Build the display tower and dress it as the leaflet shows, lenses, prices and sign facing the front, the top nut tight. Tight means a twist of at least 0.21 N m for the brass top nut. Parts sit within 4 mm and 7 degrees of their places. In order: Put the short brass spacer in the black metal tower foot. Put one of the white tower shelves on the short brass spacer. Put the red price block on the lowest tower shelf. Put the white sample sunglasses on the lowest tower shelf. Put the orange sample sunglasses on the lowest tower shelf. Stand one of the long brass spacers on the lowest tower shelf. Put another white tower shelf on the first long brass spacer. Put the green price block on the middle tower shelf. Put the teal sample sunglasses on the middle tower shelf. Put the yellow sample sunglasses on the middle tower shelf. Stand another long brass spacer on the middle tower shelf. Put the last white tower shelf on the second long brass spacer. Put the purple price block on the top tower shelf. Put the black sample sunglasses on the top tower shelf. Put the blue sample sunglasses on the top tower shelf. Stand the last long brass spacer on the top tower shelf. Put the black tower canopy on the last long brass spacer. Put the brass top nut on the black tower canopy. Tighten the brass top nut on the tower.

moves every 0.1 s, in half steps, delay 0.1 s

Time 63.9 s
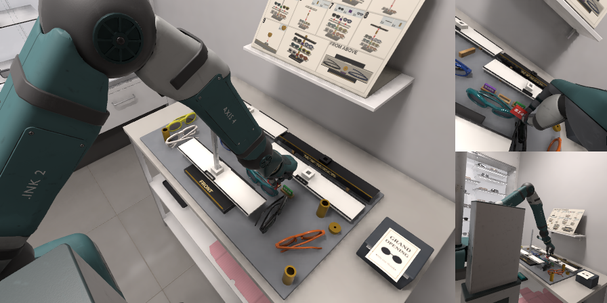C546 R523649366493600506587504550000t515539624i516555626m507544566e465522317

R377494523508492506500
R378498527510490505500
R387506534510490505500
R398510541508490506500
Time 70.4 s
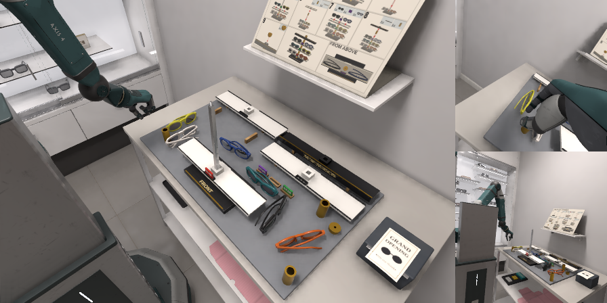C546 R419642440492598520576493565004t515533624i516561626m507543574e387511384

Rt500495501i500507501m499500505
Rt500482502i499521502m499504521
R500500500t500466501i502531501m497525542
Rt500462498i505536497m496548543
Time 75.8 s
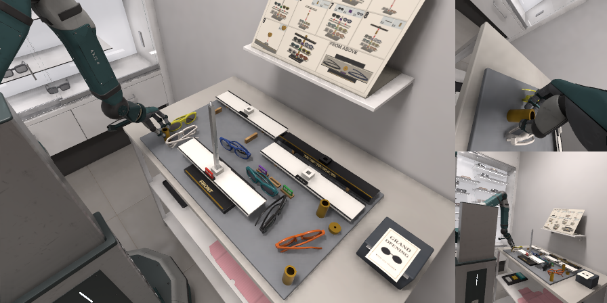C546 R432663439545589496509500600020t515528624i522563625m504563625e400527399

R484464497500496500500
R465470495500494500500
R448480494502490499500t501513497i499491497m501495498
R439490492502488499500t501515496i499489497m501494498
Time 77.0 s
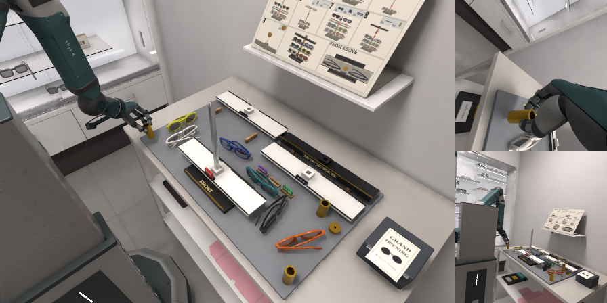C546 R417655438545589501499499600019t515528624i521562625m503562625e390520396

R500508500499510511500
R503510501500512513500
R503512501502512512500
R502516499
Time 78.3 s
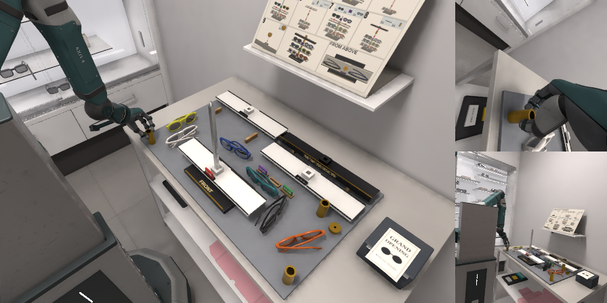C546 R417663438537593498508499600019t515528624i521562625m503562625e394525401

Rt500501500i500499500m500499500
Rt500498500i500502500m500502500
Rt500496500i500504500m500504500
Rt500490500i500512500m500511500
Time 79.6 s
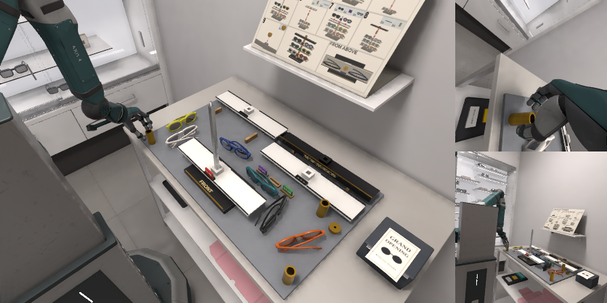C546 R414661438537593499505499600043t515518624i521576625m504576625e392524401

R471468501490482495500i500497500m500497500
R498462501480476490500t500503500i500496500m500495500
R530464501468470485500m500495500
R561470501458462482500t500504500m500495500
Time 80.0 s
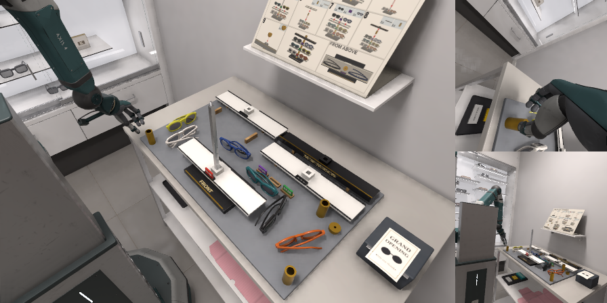C546 R411654438543590495490510599029t515524624i521569626m504569625e386517395

R584482500450454482500t500503499i500497499
R592496498450450487500t501510498i499493498m500496499
R587508495453450492500t500502500i500498500m500499500
R578512494461454496500t501507498i500495499m500497499
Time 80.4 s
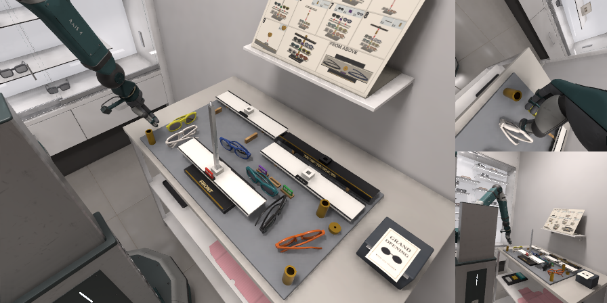C546 R429651437557580482461545580017t516531623i521562624m504565625e389515391

R559512494473464500500t499496501i500504501m500501500
R541508495482476502500
R524504496490488501500i500504501
R511502496496494501500
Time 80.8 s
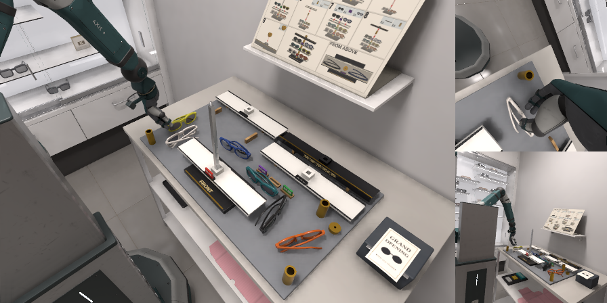C546 R440653436561577481445559559020t515529624i521565625m504565625e396520394

hold
R502500499500500500500
R500500500
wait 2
R499510498
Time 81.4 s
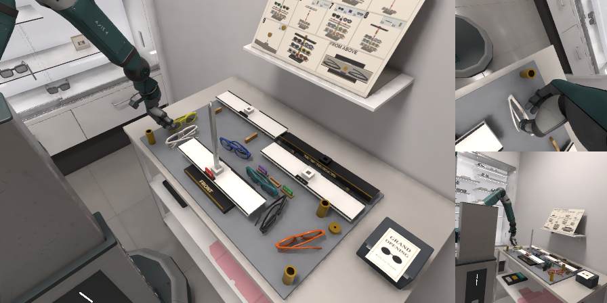C546 R441653436561577481444559557022t515528624i521565625m504565625e397521394

R499522498
R499534498
R500538500
R498538501
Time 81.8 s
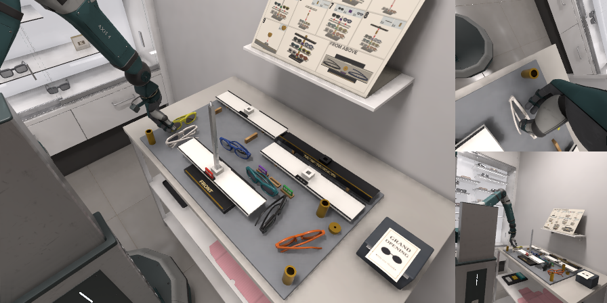C546 R441657436561577481444559558022t515528624i521565625m504565625e399524396

R498534501
R500524500
R498516501500498500500t500505500i500495500m500496500
R496510506
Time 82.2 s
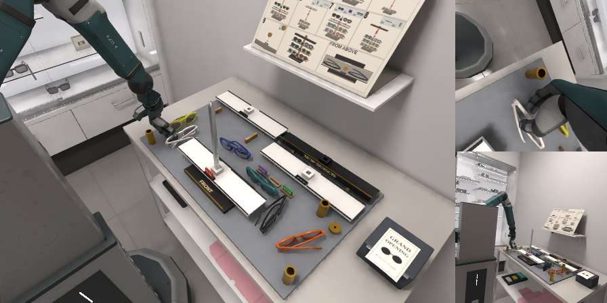C546 R440665436561577481444559557022t515528624i521565625m504565625e402528399

R490506509500496500500i500495500m500496500
R489504512t500504500i500499500m500496500
R489504512500496500500t500504500m500496500
R489504512500496500500t500504500i500501500m500496500
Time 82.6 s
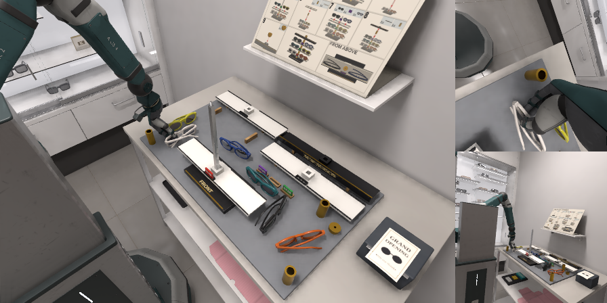C546 R439666437562577482442559556012t515533624i521560626m504561625e401530401

R490504509500496500500t500504500m500496500
R494502506t500504500m500496500
Rt500502500m500495500
Rt500503499i500497499m500499499
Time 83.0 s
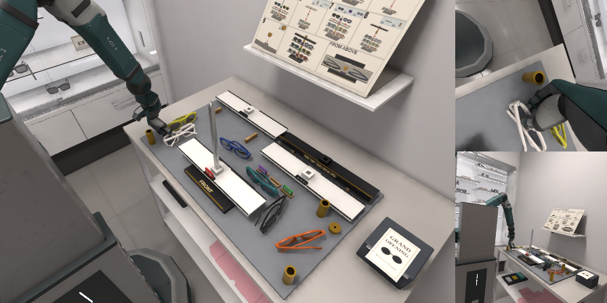C546 R437667439562577484441559555007t515537625i521561626m504557626e400530402

Rt501506497i500495498m500499498
Rt501507497i500495498
Ri500495499m500498499
R500496500m500497499
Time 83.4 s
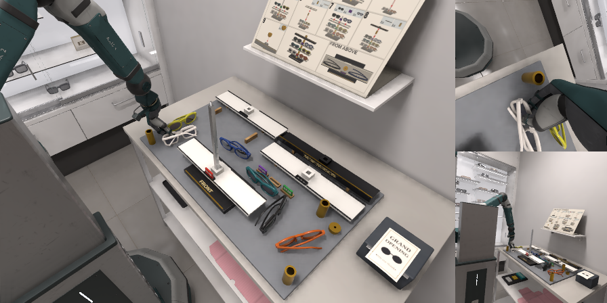C546 R437667440562577484441559555004t515539623i521559625m504556625e400530402

R500482500t500505499
R500464500500502500500
R501448497501510502500i499497499
R505442496500520506500
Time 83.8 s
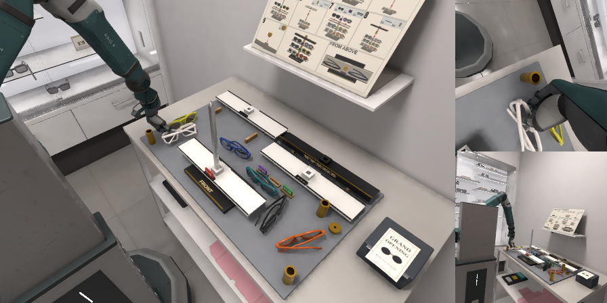C546 R437663440562577484441559555003t515538624i522558625m504556625e399528400

R513440494499540511500
R518444490497558516500
R518454486495568518500
R522462484495574516500
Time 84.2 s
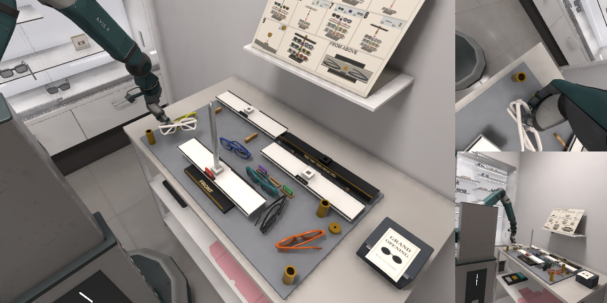C546 R439651438549581467454556569003t515539624i521558625m504556625e397521394

R524474484495576516500
R524484484494576514500
R526490483492576513500
R525494481490576514500
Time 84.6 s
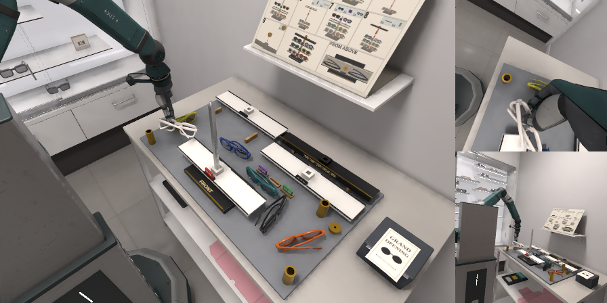C546 R442645433514583446492555583003t515539624i521558625m504556625e400522392

R525498479489576512500
R524500477489576510500
R525500479488578508500
R524502477486578509500
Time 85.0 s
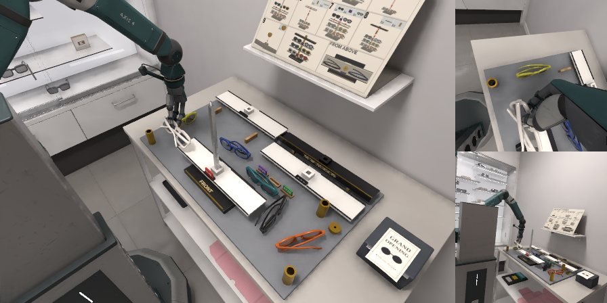C546 R446644429473578443532563571003t515539624i521558625m504556625e407525391

R524502476483576507500
R521502474483576506500
R521502474482576504500
R521502474480576504500
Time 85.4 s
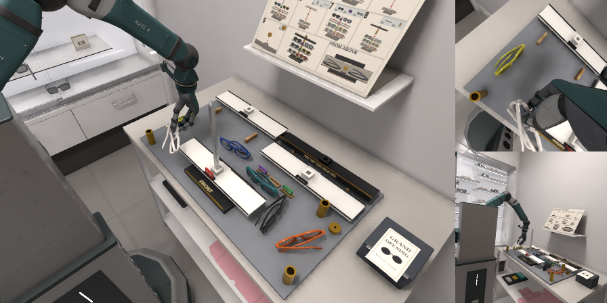C546 R450644424440570461560572536003t515539624i521558625m504556625e413529389

R519502475478574505500
R517502476478574503500
R517504474475574502500
R517502474473574502500
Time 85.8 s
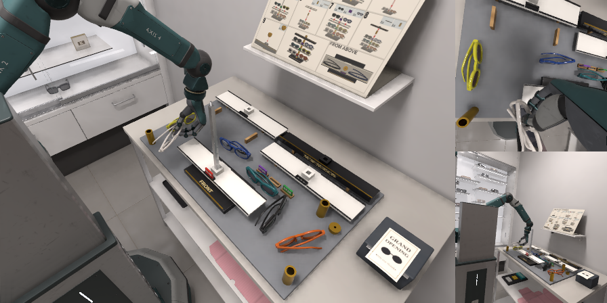C546 R453644419424564490564575488003t515539624i521558625m504556625e418532385

R515502474471572501500
R515502474471570501500
R515500474468568500500
R513500475466568500500
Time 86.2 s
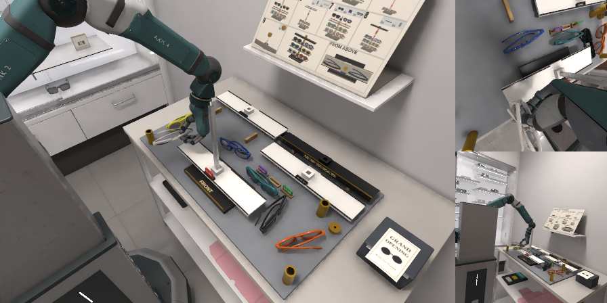C546 R457645414426564519544569442003t515539624i521558625m504556625e422534382

R512500477466566498500
R512500479463564497500
R512500479463562497500
R513500481461558498500
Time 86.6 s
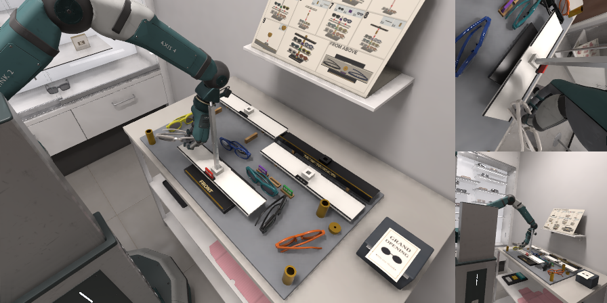C546 R461645409441572537507550413003t515539624i521558625m504556625e425537381

R511500482461556498500
R512500484459554496500
R510500484459552496500
R508502485459550496500
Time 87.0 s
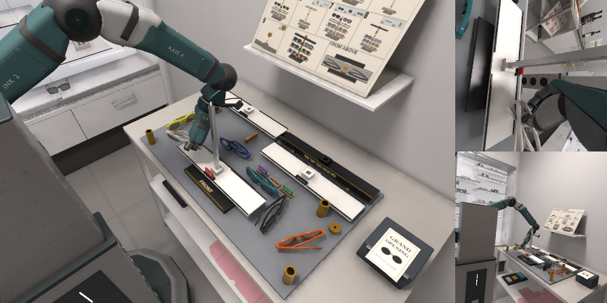C546 R464645405458583536468523408003t515539624i521558625m504556625e428541380

R510502484461544496500
R512500484465538496500
R510500484475526500500
R506500487485516500500
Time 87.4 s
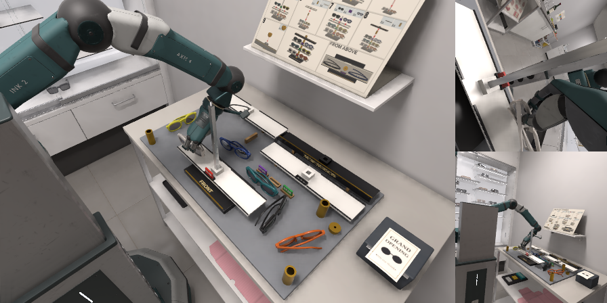C546 R467646400471593523439500421003t515539624i521558625m504556625e431546381

R504500492492508501500
R503500497496504499500
hold
hold
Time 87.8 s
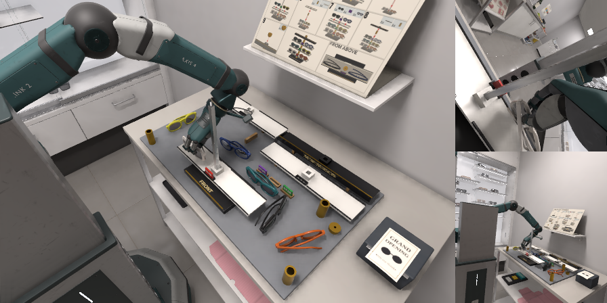C546 R468646398472594518432494427003t515539624i521558625m504556625e432549381

hold
R501498502506492504500
R503498501512486511500
R504500501513486513500
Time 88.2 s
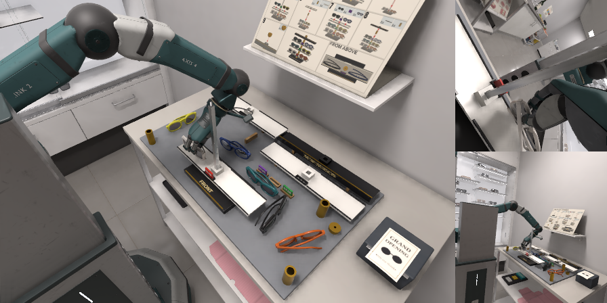C546 R468646399469593519435494424003t515539624i521558625m504556625e432549381

R504500499509490510500
R502498499506494506500
R502500499503496503500
hold
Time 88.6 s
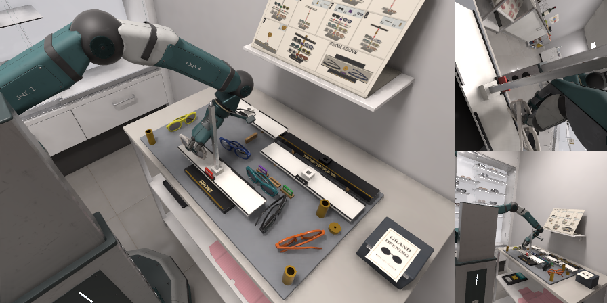C546 R469646399462590522441495420003t515539624i521558625m504556625e434552380

hold
hold
R499506496501500502500
R501514496
R501520497499500503500
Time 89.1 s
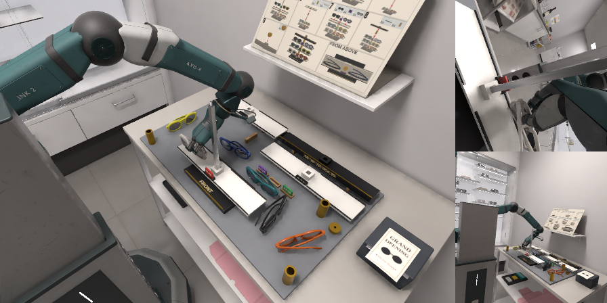C546 R469646399461589523441495419003t515539624i521558625m504556625e434553380

R502520499
R500518500500500500500
R500514500
R499512498
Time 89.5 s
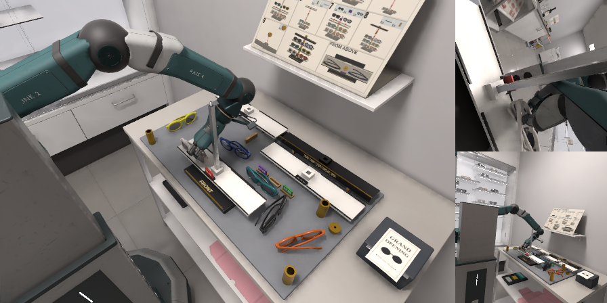C546 R469650398460589522441494420003t515539624i521558625m504556625e435556381

R500508500
R500504500
hold
hold
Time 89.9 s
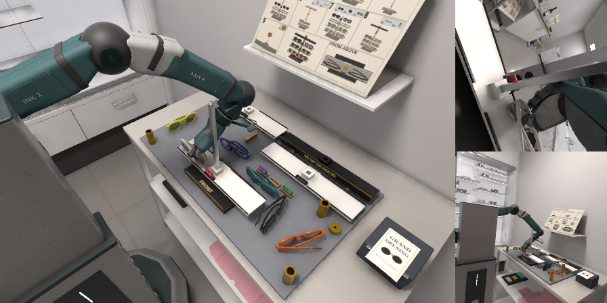C546 R469652398460589523441494419003t515539624i521558625m504556625e436557381

Rt500505498
Rt500502500i500499500m500499500
Rt500499500i500501500m500501500
Rt500497500i500503500m500503500
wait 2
Ri500498500
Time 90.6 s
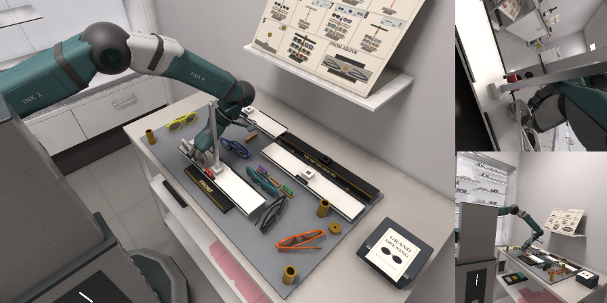C546 R469652398460589523441494420009t515536624i521561625m504558625e436557381

R497490499
R497480497
R497470499t500498500i501500500m500501500
R498462501t500493500i500506500m500506500
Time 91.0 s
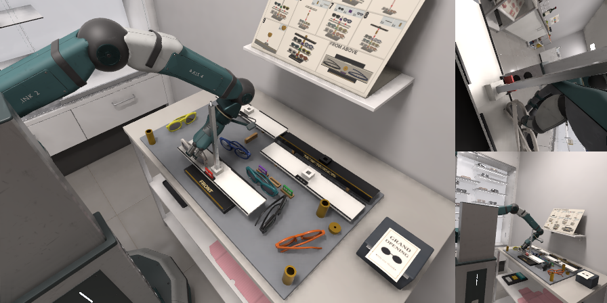C546 R469650398460589523441494420008t515536624i521559625m504559625e435555380

R493458504502496499500
R487454506508492498500m500505500
R478450509513486496500
R471442509521480493500
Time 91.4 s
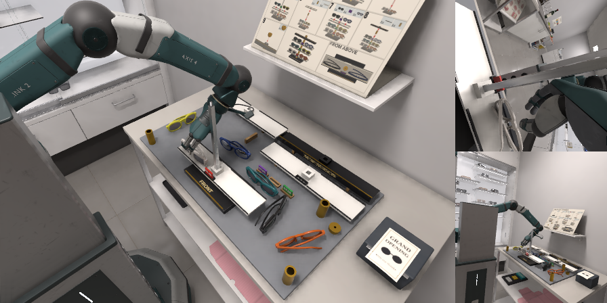C546 R467640399461589525444498417021t515529624i521565625m504565625e432548380

R467438502531472492500
R467440494537464492500
R468446485541460489500
R469452481540458487500
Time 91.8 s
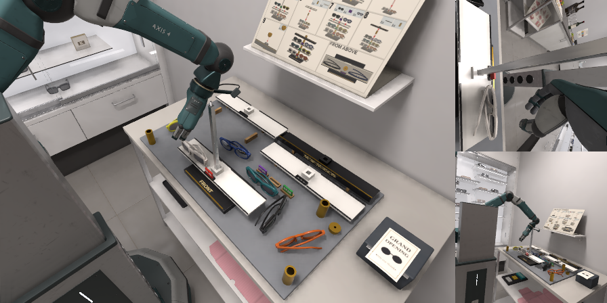C546 R460627400460584537465523409021t515529624i521565625m504565625e421530376

R470460480534460489500
R474468485529464491500
R482478491518474492500
R488486495511482494500
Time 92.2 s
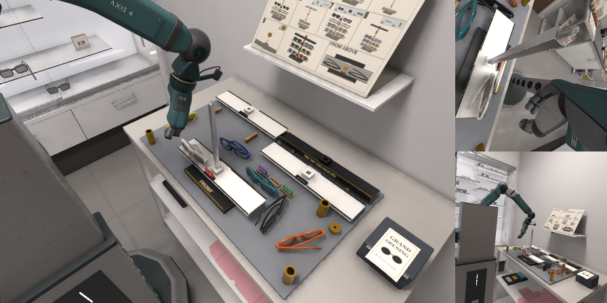C546 R454619396455578545494547412021t515529624i521565625m504565625e409515368

R493492498506490498500
hold
hold
hold
B498500500
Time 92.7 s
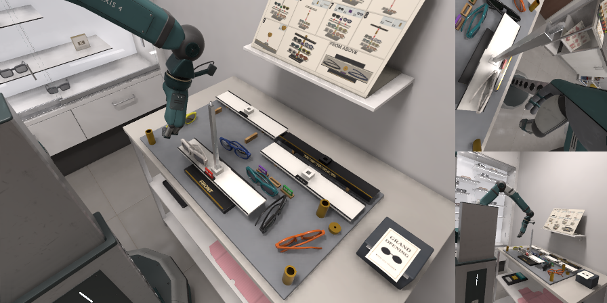C546 R452618395454577545500550414021t515529624i521565625m504565625e405512366

B491500500
B482500500
B472500500
B462500500
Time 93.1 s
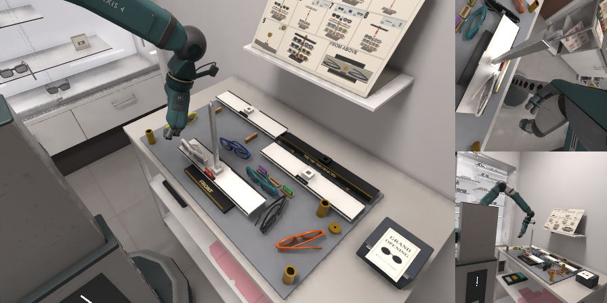C546 R455618393454577545500550413021t515529624i521565625m504565625e408512364

B454500501
B447500501
B441500501
B437500500
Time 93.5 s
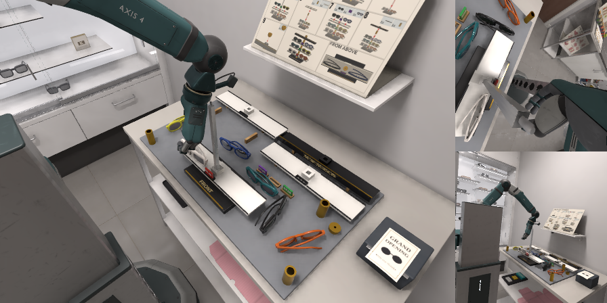C546 R467618378454577545500550414021t515529624i521565625m504565625e420512349

B434500500
B432500500
B431500501
B432500501
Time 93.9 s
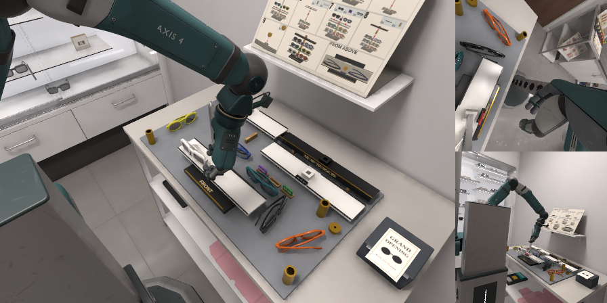C546 R486618357454577545500550414021t515529624i521565625m504565625e439512328

B435500501
B439500500
B445500500
B451500500
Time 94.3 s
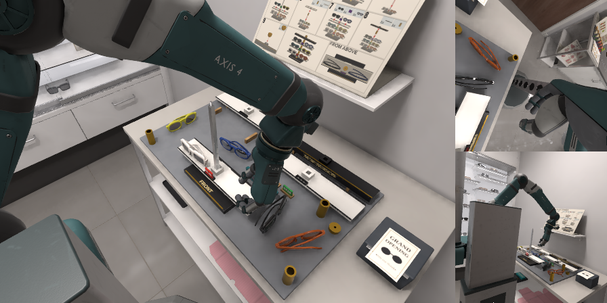C546 R504618335454576545500550414021t515529624i521565625m504565625e457512306

B459500501
B467500501
B477500500
B487500500
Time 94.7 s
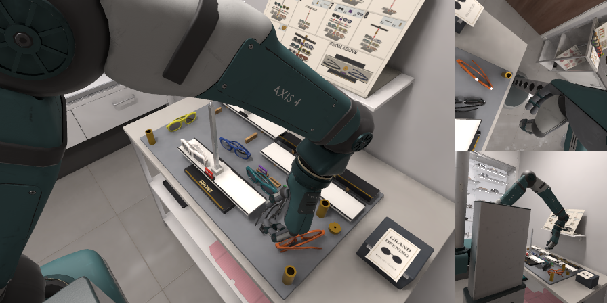C546 R516618321453576545500550414021t515529624i521565625m504565625e469512292

hold
hold
hold
hold
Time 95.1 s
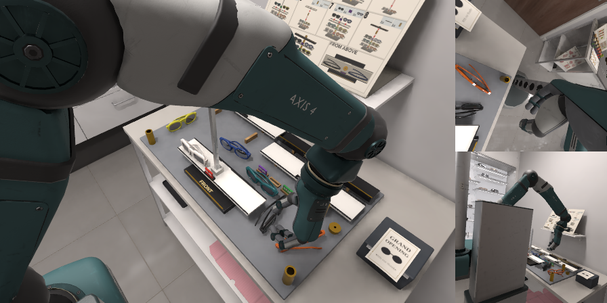C546 R518618319454577544500550414021t515529624i521565625m504565625e471513290

hold
hold
R501504504504490501500
R504510507509478501500
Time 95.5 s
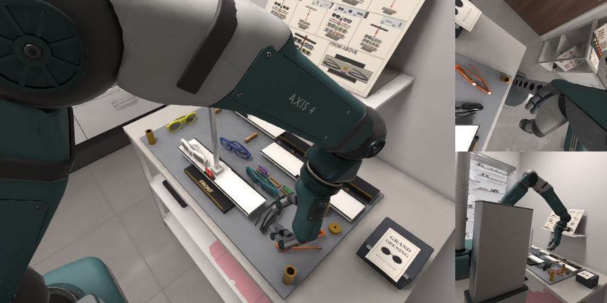C546 R518618319454577544500550414021t515529624i521565625m504565625e471512290

R510518511516462503500
R513524515522448503500
R515530514527436504500
R518532515528428503500
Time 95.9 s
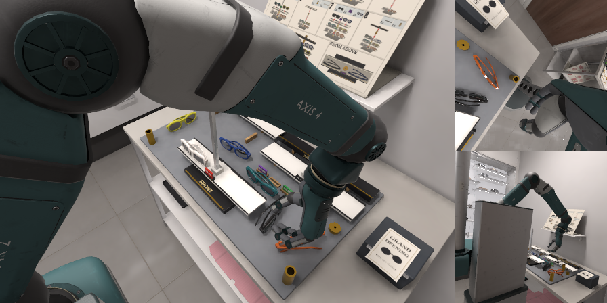C546 R519621321441571539521560423021t515529624i521565625m504565625e474515292

R518534515528424503500
R516534516527424504500
R514532517527424504500
R514532517526422502500
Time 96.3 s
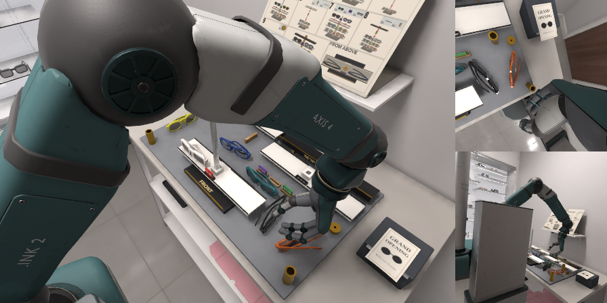C546 R522628324423562514553574458021t515529624i521565625m504565625e480521295

R514532517526420502500
R512532517524420503500
R511532515521420501500
R509532516521420501500
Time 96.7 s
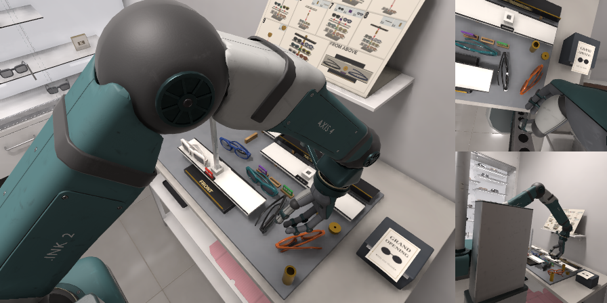C546 R525635327424561478561579508021t515529624i521565625m504565625e484527300

R507530515520420502500
R507530515520420502500
R507532515517420501500
R506532513517418501500
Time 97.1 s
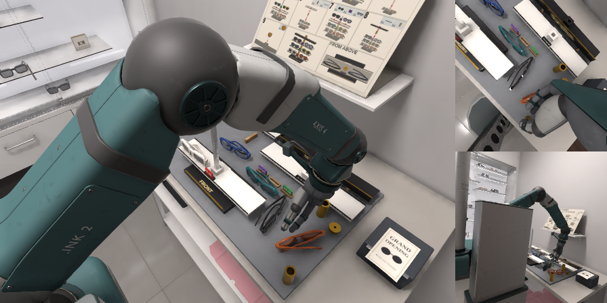C546 R528642329446566447541575552021t515529624i521565625m504565625e486531304

R506530511517418501500
R504530511515420500500
R503528510513428500500
R502524508511438501500
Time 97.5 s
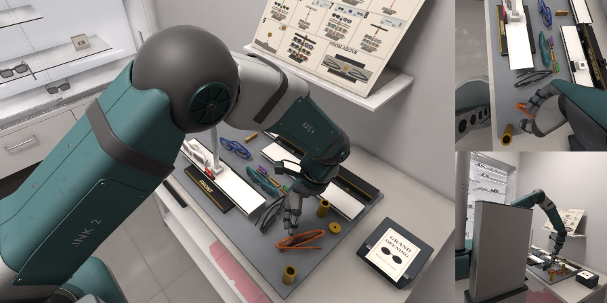C546 R530649331483573434501567574021t515529624i521565625m504565625e486534308

R502518506506456500500
R501510502504474499500
R500504500502486499500
R502502499
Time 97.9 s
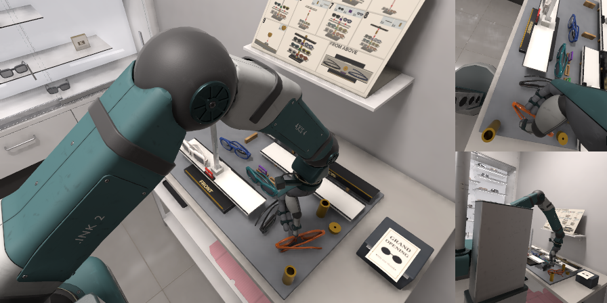C546 R532653333506577436475563573021t515529624i521565625m504565625e486535310

R502502499500498500500
R500500500
hold
hold
R499510503
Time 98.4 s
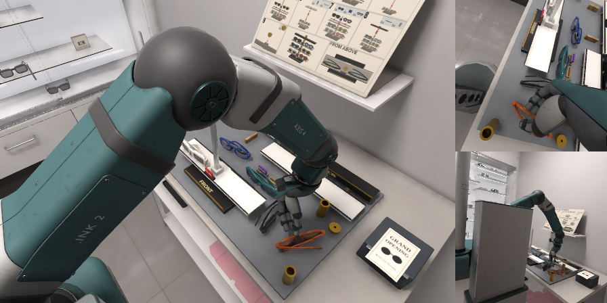C546 R532654333508577437473563573021t515529624i521565625m504565625e486535310

R497520505
R499532503
R500538500
R500538500
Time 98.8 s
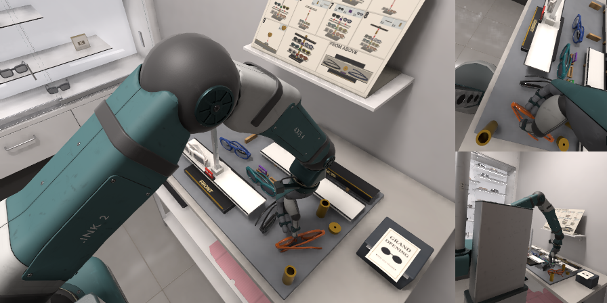C546 R532658334508577436473563573021t515529624i521565625m504565625e487537311

R501534502
R500526500
R500516500t500504500i500496500m500496500
R499510498
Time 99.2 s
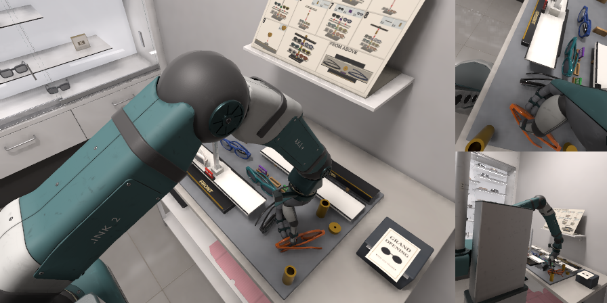C546 R532665334508577436473563573021t515529624i521565625m504565625e489542313

R500506500t500504500m500496500
R500504500t500503500i500496500m500496500
R500504500t500499500i501500500m500501500
R499504498t501503499i500499500m500500499
